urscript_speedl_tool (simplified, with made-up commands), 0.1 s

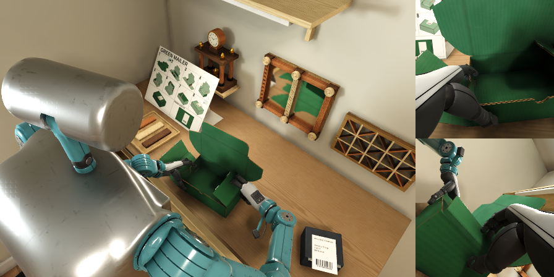R 117 918 603, -35 67 66, -47 -73 49, 50, tips 15 15 124, 21 80 125, 4 79 125. L -82 955 656, 50 82 -28, -37 -8 -93, 93, tips 10 -24 127, 24 -130 107, 3 -135 105. Base. Camera 1000, 0 73 69, 100 0 0

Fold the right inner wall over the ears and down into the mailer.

right: speedl(in_tool([0.010, 0.003, 0.026, 0.55, 0.25, -0.11]), a=5)
right: rq_move(149)
right: set_thumb([0.000, 0.000, 0.000])
right: set_index([0.000, 0.000, 0.000])
right: set_middle([0.000, 0.000, 0.000])
left: speedl(in_tool([0.000, 0.000, 0.000, 0.00, 0.00, 0.00]), a=5)
left: rq_move(46)
left: set_thumb([0.000, 0.000, 0.000])
left: set_index([0.000, 0.000, 0.000])
left: set_middle([0.000, 0.000, 0.000])
set_base([0.000, 0.000, 0.00])
